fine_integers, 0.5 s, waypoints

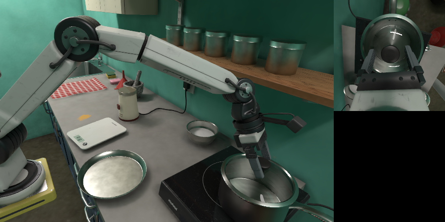R 612 -369 202, 15 -46 -87, -95 -32 0, 68. Camera 195 -538 534, 53 72 -46, 81 -58 3
61235,-36882,20210,22657,-16216,5847,6800

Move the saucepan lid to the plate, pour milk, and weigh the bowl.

61278,-36838,20970,22659,-16212,5846,25
